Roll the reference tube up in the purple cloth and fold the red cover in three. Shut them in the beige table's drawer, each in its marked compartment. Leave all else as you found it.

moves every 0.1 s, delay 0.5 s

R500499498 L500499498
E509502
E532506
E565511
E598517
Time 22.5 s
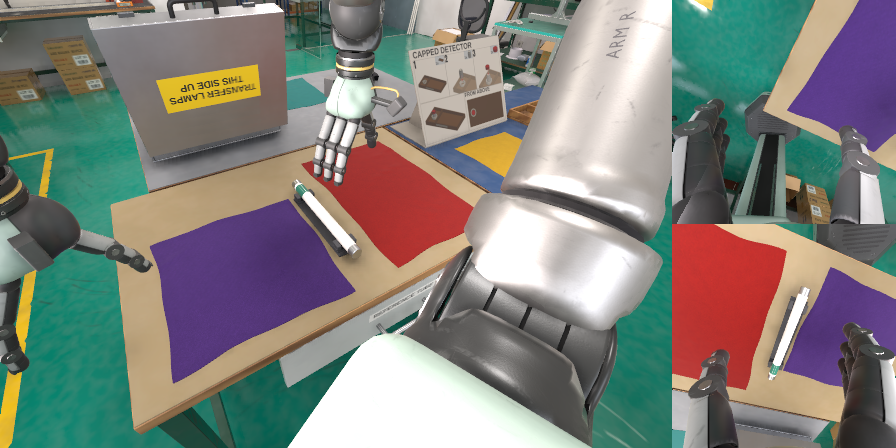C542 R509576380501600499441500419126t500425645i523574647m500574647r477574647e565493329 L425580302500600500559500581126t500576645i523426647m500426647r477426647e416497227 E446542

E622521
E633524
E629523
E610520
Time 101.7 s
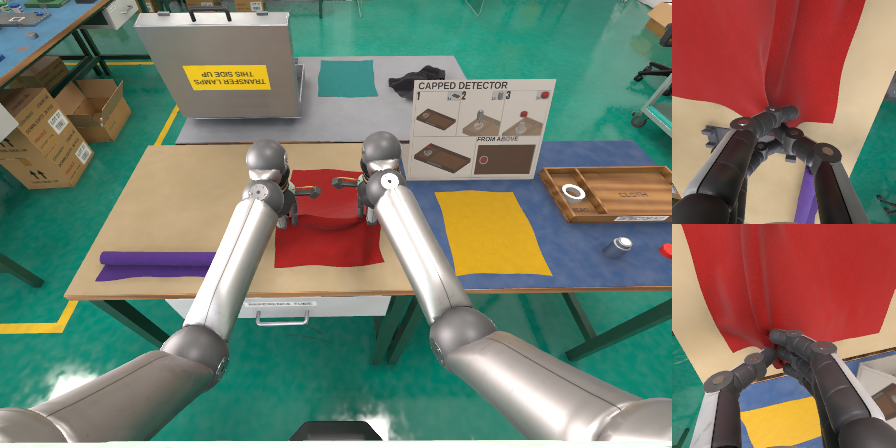C552 R523653378500598520501480598000t500482643i523494644m500499646r477505645e550619286 L469652373500598520499520402000t500496641i523506643m500481647r477493644e448624280 E500552

L500498497
R500498497 L499498497
L499498498
hold
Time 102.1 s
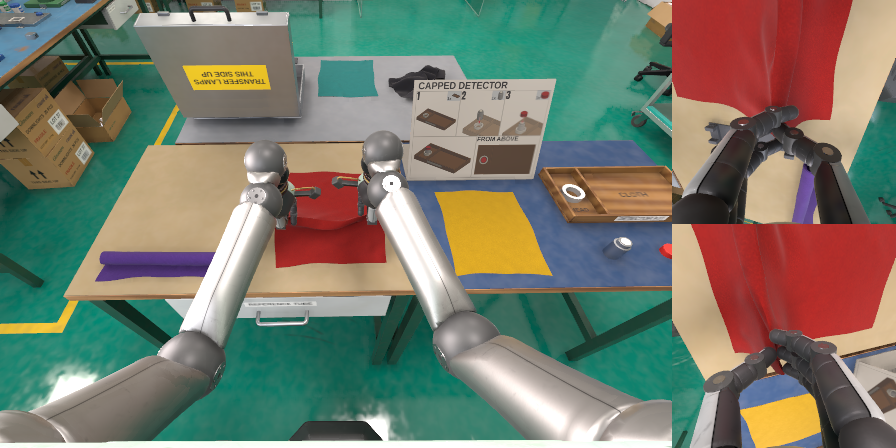C552 R523652377500598521501479598000t500482643i523494644m500499646r477505645e552620284 L469651372500598521499521402000t500496641i523506643m500481647r477493644e447625277 E500552

hold
hold
hold
hold
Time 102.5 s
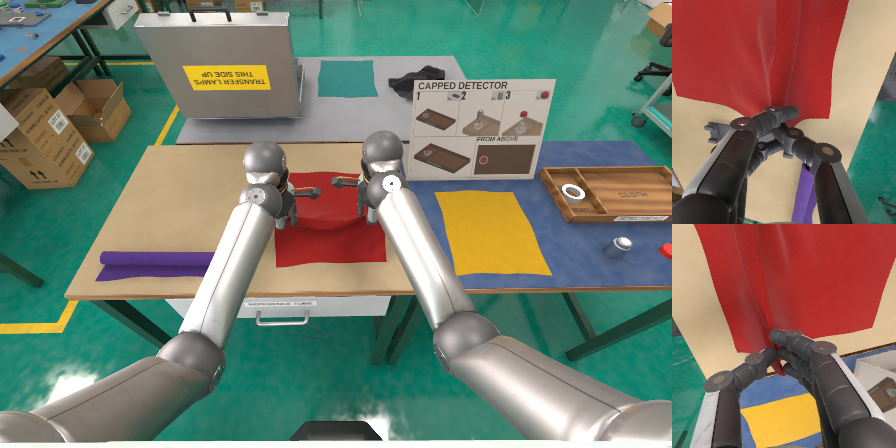C552 R523652377500598521501479598000t500483643i523494644m500499646r477505645e552621284 L469651372500598521499521402000t500496641i523506643m500481647r477493644e447625278 E500552

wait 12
R501494482504500500500 L501494482503500500500
R501489464507500500500 L501490465506500500500
R500489454507500500500 L500490455507500500500t500495497
R499492454506500500500 L500492455506500500500
R500497456504500500500 L500497458504500500500
R500499459503500500500 L500499460503500500500
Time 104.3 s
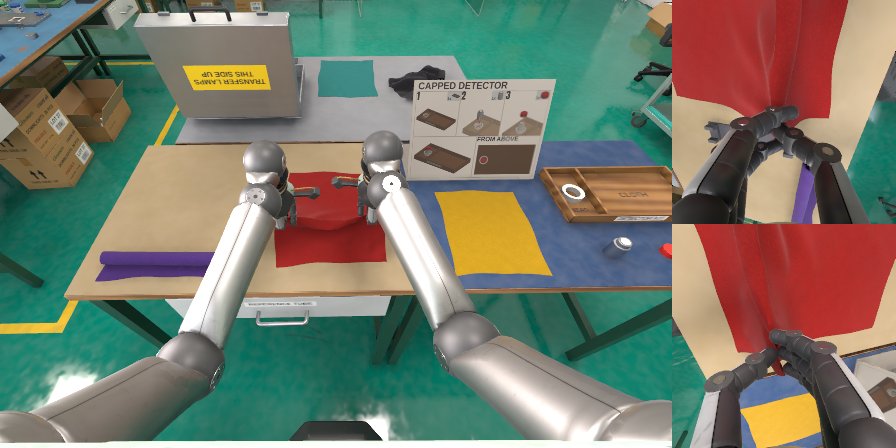C552 R523651376500598521501479598000t500483642i523494644m500500647r477505645e552621284 L469650371500598521499521402000t500496641i523506643m500481647r477493644e447625277 E500552

R500501459 L499500459
R500501458 L499501458
R500502459 L500502458
R499503461499500500500 L500503460499500500500
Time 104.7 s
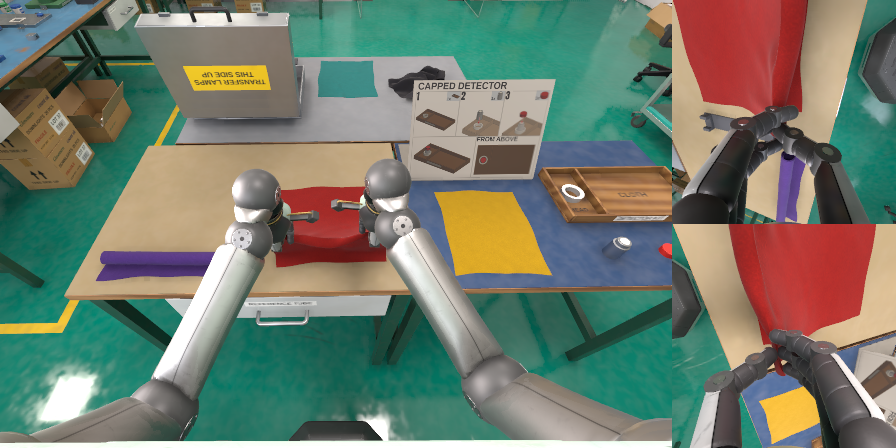C551 R523648358500595531501469595000t500483642i523494644m500500647r477505645e562629272 L469647353500595531499531405000t500496641i523506643m500481647r477493644e438632264 E500552

R499504461498500499500 L499504461498500500500
R500504464 L499503464498500500500
R500503478499500500500 L500501477
R500500492 L501500492499500500500
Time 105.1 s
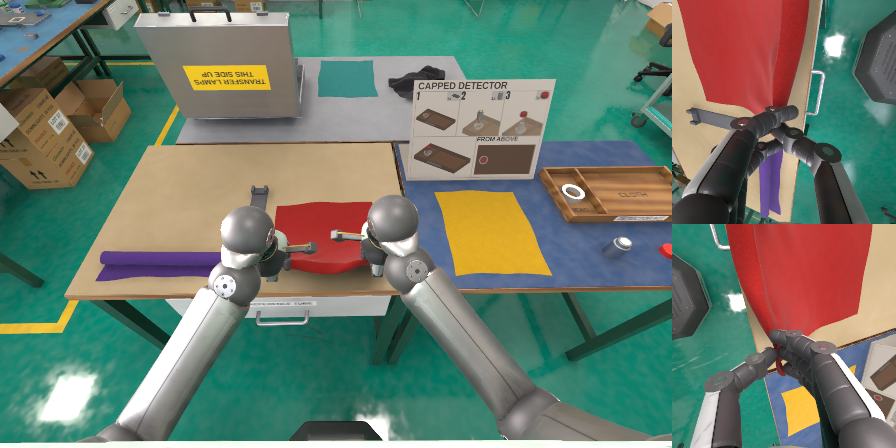C552 R523648340500594533501467594000t500483642i523494644m500500647r477504645e573632261 L469647335500594533499533406000t500496641i523506643m500481647r477493644e428635250 E500552

R500500499 L500500500
R500500500499500500500
hold
hold
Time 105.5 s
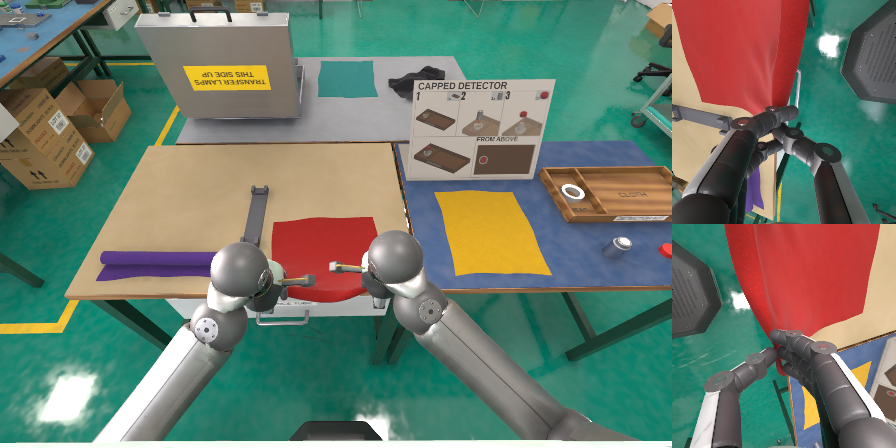C551 R523650324501595532500468595000t500483642i523494644m500500647r477504645e583632254 L468649320500595532499532405000t500496641i523506643m500481647r477493644e419634239 E500552

R500499499
R500500500
R500500501 L500500500
hold
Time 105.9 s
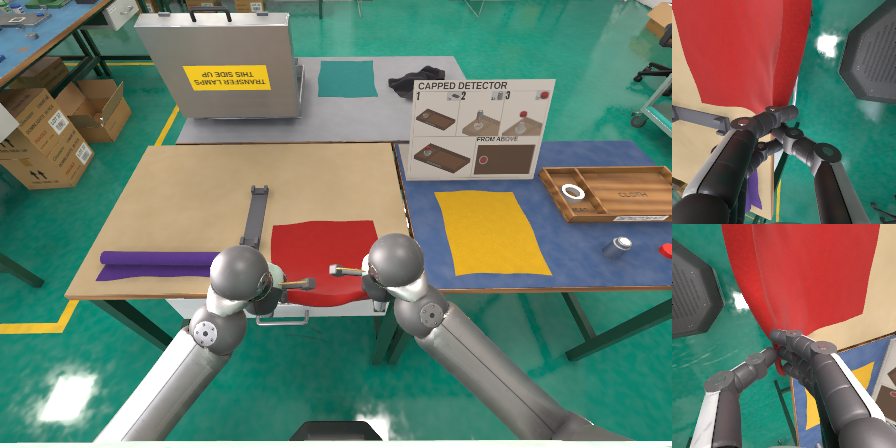C552 R523650323500595531501469595000t500483642i523494644m500500647r477504645e583632253 L468649319500595531499531405000t500496641i523506643m500481647r477493644e419634238 E500552

hold
hold
hold
hold
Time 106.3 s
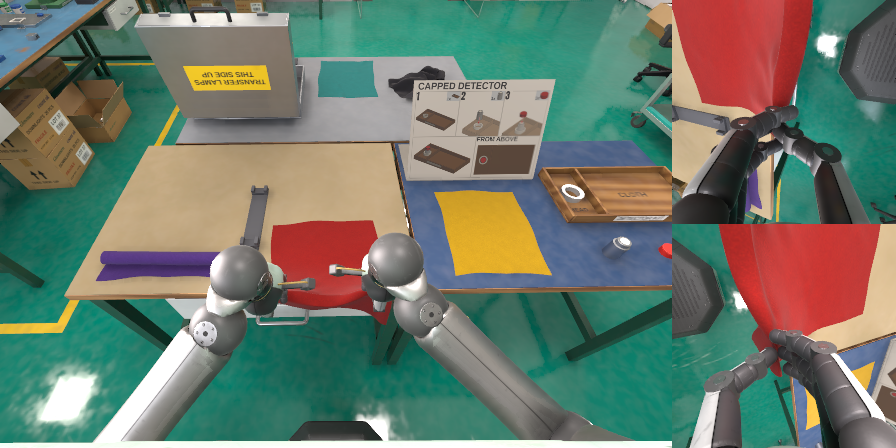C552 R523650324500595531501469595000t500484642i523494644m500500647r477504645e583633253 L468649319500595531499531405000t500496641i523506643m500481647r477493644e419634238 E500552

hold
hold
hold
hold
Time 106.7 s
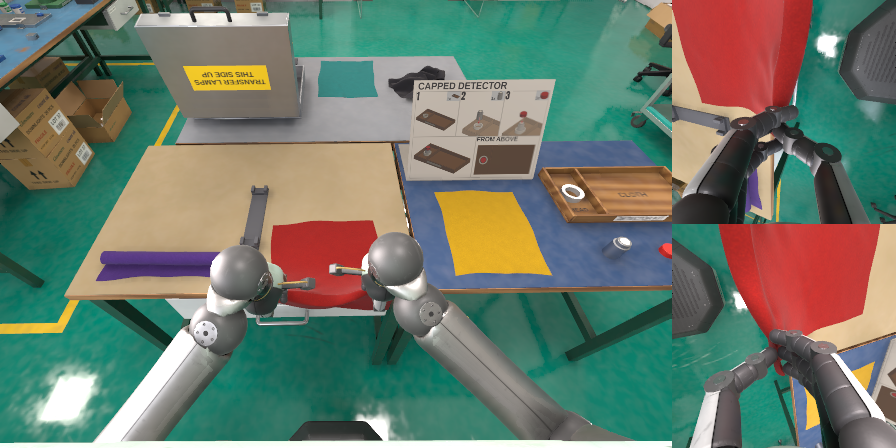C552 R523650324500595531501469595000t500484642i523494644m500500647r477504645e583633253 L468649319500595531499531405000t500496641i523506643m500481647r477493644e419634238 E500552

hold
hold
hold
hold
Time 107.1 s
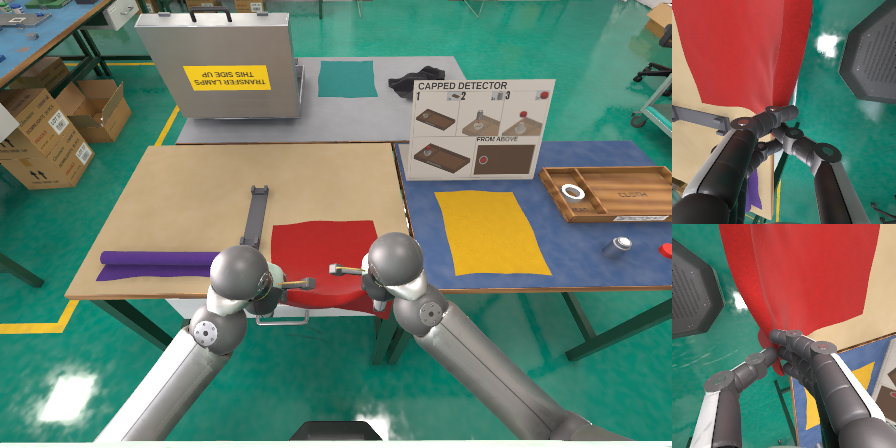C552 R523650324500595531501469595000t500484642i523494644m500500647r477504645e583633253 L468649319500595531499531405000t500496641i523506643m500481647r477493644e419634238 E500552

hold
hold
hold
hold
hold
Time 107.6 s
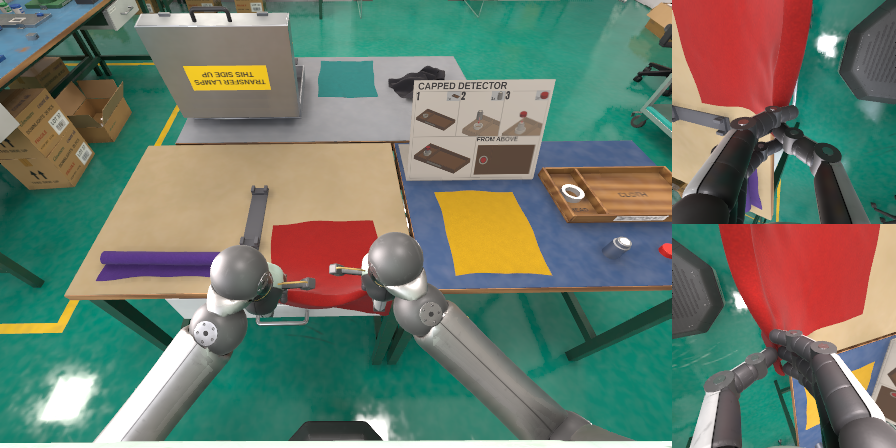C552 R523650324500595531501469595000t500484642i523494644m500500647r477504645e583633253 L468649319500595531499531405000t500496641i523506643m500481647r477493644e419634238 E500552

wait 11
R500498494e505499501 L500498494
R500496488e508498500 L500496489
R500495486 L500495487
R500496487 L500496487
R500497492 L500497492
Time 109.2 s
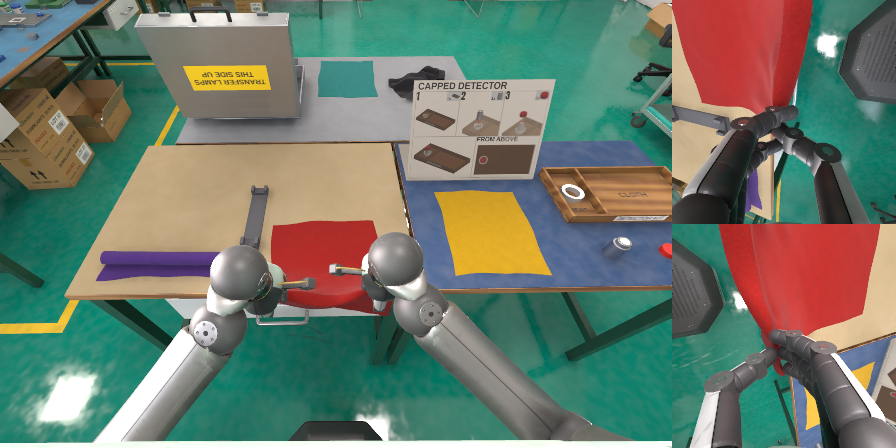C552 R523650324500595531501469595000t500484642i523494644m500500647r477504645e583633253 L468649319500595531499531405000t500496641i523506643m500481647r477493644e419634238 E500552

R500499497
hold
hold
hold
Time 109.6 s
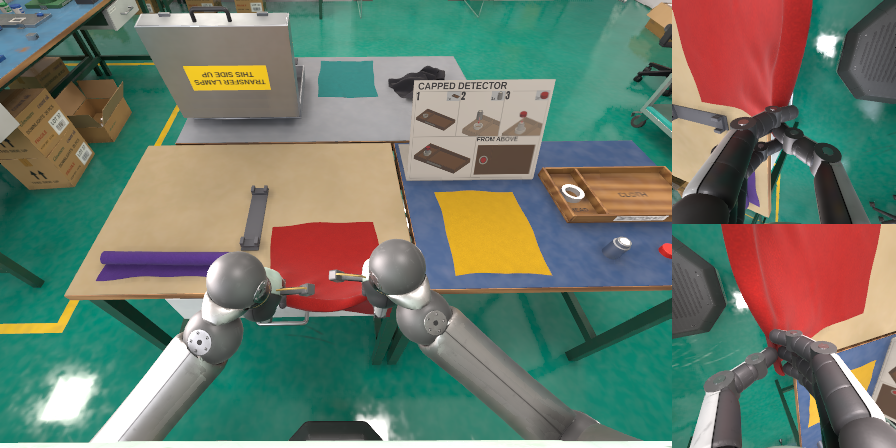C552 R522649320500595531501469595000t500484642i523494644m500500647r477504645e585632253 L468647315500595531499531405000t500496641i523506643m500481647r477493644e417634237 E500552

L500499498
hold
R500499499
hold
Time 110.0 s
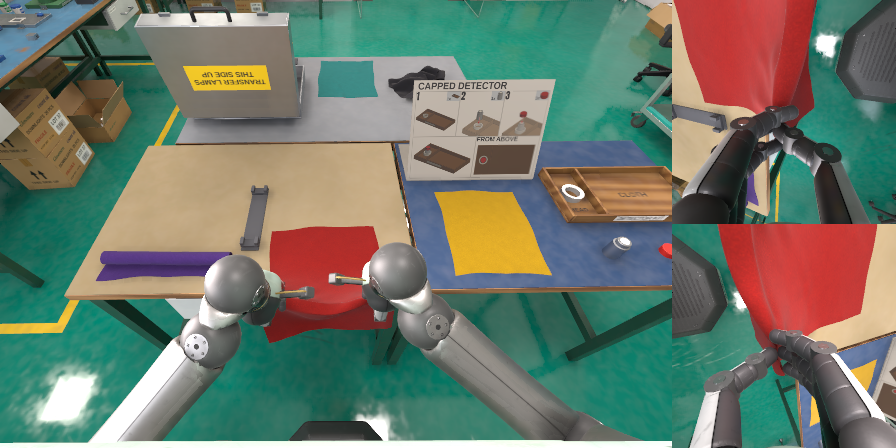C552 R522648318500595531501469595000t500484642i523494644m500500647r477504645e586632253 L468647314500595531499531405000t500496641i523506643m500481647r477493644e416633236 E500552

hold
hold
hold
hold
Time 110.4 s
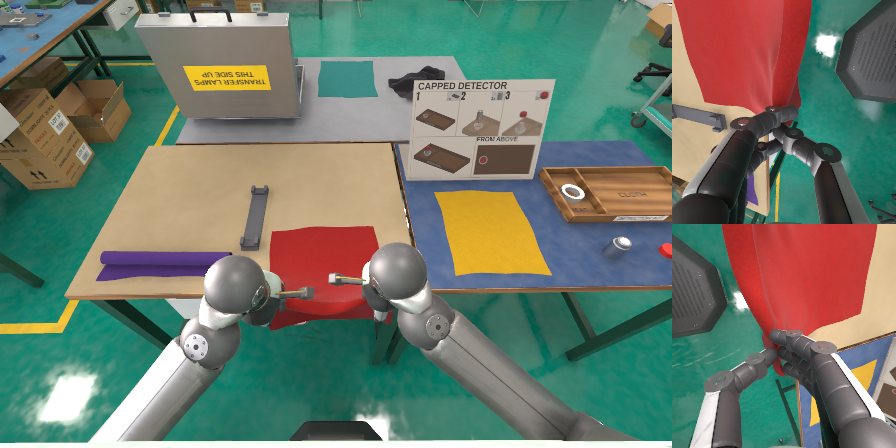C552 R522648318500595531501469595000t500484642i523494644m500500647r477504645e586632253 L468647314500595531499531405000t500496641i523506643m500481647r477493644e416633236 E500552

hold
hold
hold
R500499517502500501500 L500500517502500500500
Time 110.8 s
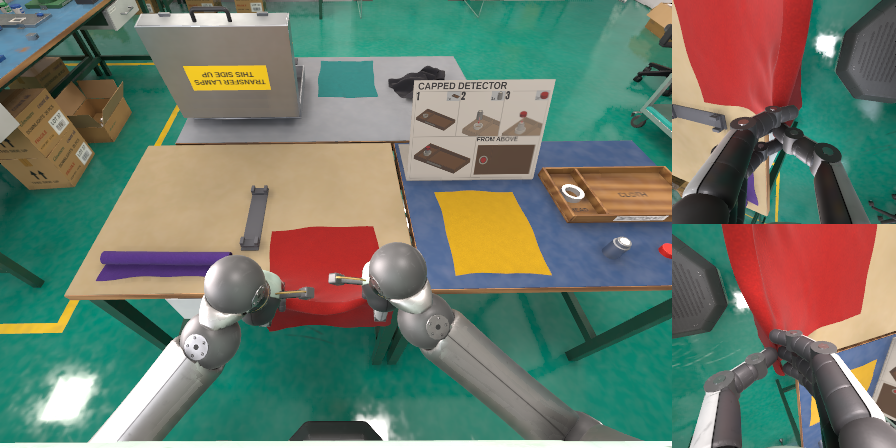C552 R522648318500595531501469595000t500484642i523494644m500500647r477504645e586632253 L468647314500595531499531405000t500496641i523506643m500481647r477493644e416633236 E500552

R500499535504499501500 L500500534504500500500
R500499542504499500500 L500501541504499500500
R500499543504499500500 L500501541505499500500
R499500540505500500500 L500501539505499499500
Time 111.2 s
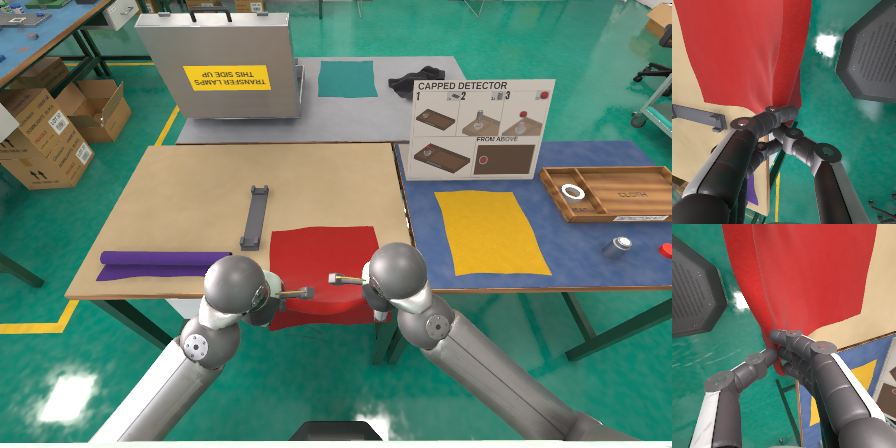C552 R522648318500595531501469595000t500484642i523494644m500500647r477504645e586632253 L468647314500595531499531405000t500496641i523506643m500481647r477493644e416633236 E500552

R499500538505500500500 L500502537504499499500
R500503535504499500500 L500504535504500500500
R500506534503499500500 L500507534504500501500
R500510532503500500500 L500510532503500500500
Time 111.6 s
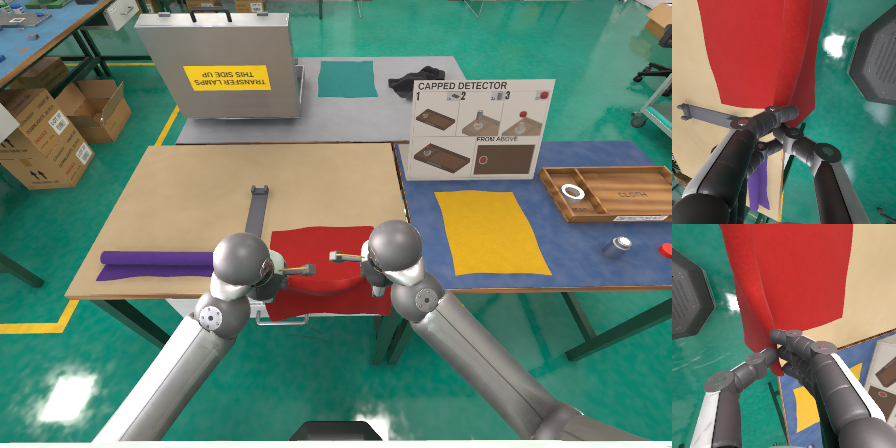C552 R522648333500594535500465594000t500484642i523494644m500500647r477504645e581632256 L468648329500594535500535406000t500496641i523506643m500481647r477493644e421634242 E500552

R500512531 L500512530502500500500
R500512529502500500500 L500513528502500500500
R499513527 L500513528
R500514525 L500514526
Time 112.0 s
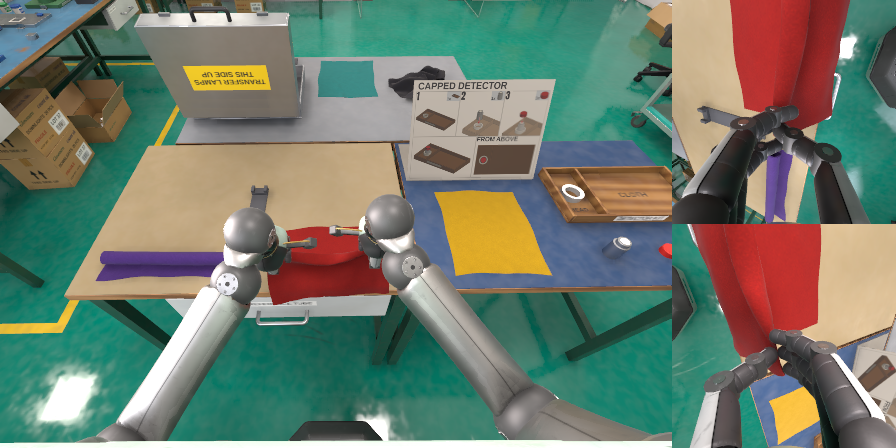C552 R522650351499592540499460592000t500484642i523494644m500500647r477504645e573632262 L468649346500591540501540409000t500496641i523506643m500481647r477493644e428635250 E500552

R500515524 L500515524
R500515521499500500500 L500515520500500500500
R500516519498500500500 L500516518499500500500
R499516517498500500500 L500516517498500500500
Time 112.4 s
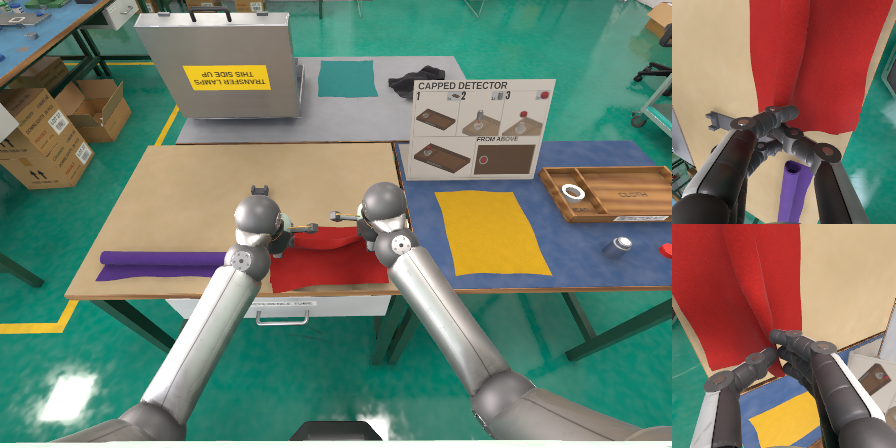C552 R522656364499591542499458591000t500483642i523494644m500500647r477504645e565631266 L468655359500591542501542409000t500496641i523506643m500481647r477493644e435634256 E500552

R499516517498500500500 L500517517498500500500
R500517517498500501500 L500516517498500500500
R499516516 L500515515498500500500
R500509509499500500500 L500509509499500500500
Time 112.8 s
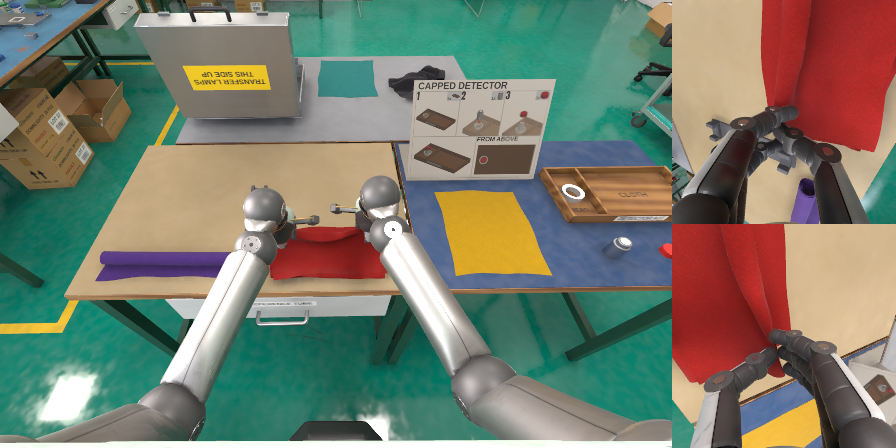C552 R522663375499591541499459591000t500483642i523494644m500500647r477504645e558629271 L468662370500591542501542409000t500496641i523506643m500481647r477493644e441633261 E500552

hold
hold
R500499498
hold
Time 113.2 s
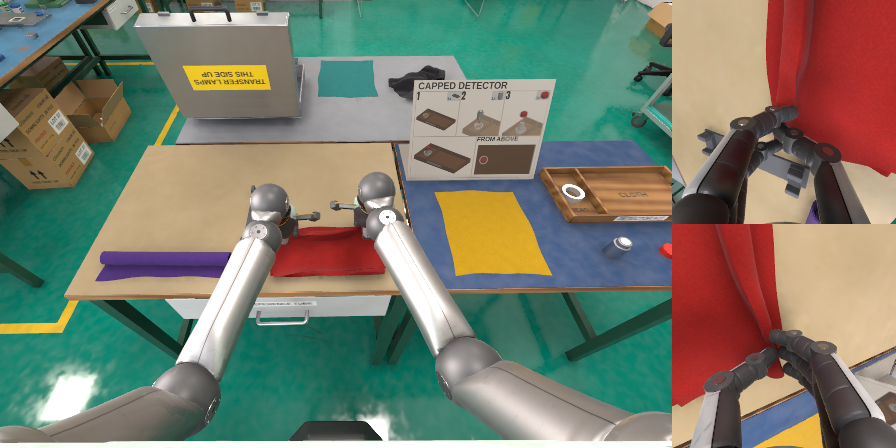C552 R522671383499593538499462593000t500483642i523494644m500500647r477504645e552626276 L468670378500592538501538408000t500496641i523506643m500481647r477493644e446630267 E500552

R500499500
Rt500501500i500507502m500501499r500504501 L500499501t500503500i500493502m500506498r500496501
R501498501t500496502i500515502m500514500r500512502 L500498501500501501500t500517503i500480504m500501499r500489502
Rt500492503i500527503m500522501r500517502 Lt500526503i500476503m500496499r500485502
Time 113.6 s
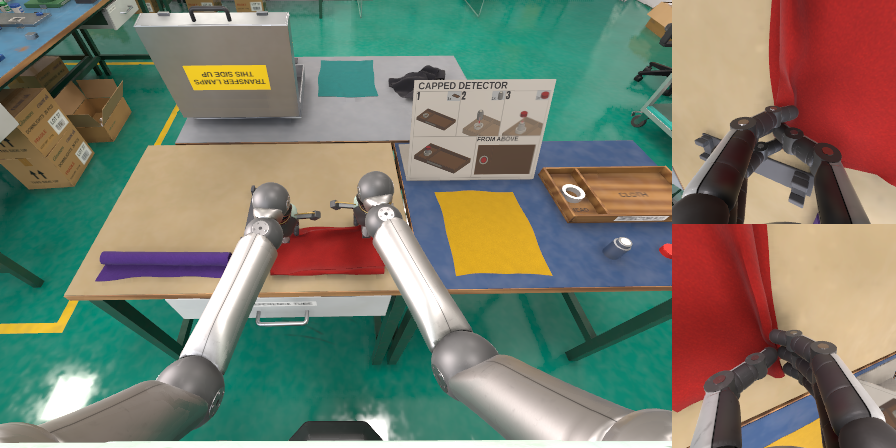C552 R521672384499593537499463593000t500483642i523494644m500500647r477504645e551625278 L468672379500593538501538407000t500496641i523506643m500481647r477493644e447629270 E500552

R500499501m500519500r500515501 L500499501500500500500t500524503i500482501m500494500r500487502
R500499501i500516501m500513500 Li500486501
R500499501 L500498501t500509501
R500499501 L500498501t500504500
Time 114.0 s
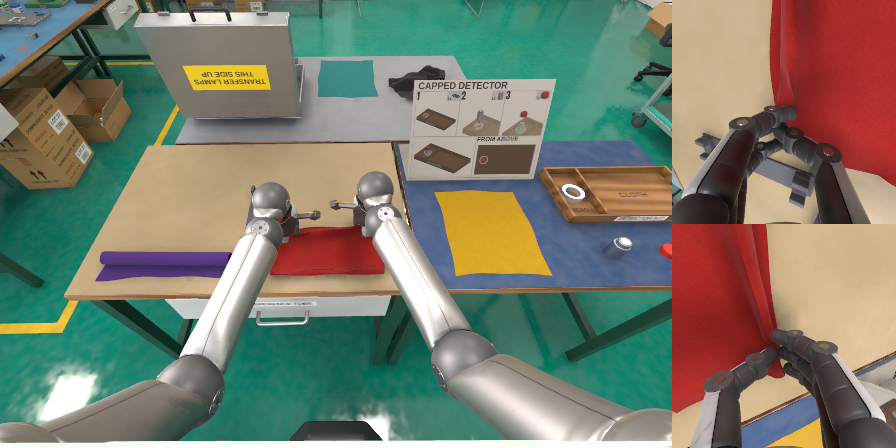C552 R521672384499593537499463593000t500484642i523497644m500501647r477506645e551624278 L468672380500593538501538407000t500498641i523503644m500482647r477492644e447629270 E500552

R500498502501500499500t500499500 L500498502i500498500
R500497506502500499500i500501500 L500497506501499500500
R501496510503500500500 L500496511503499500500
R500494516504500501500 L500495516504500500500
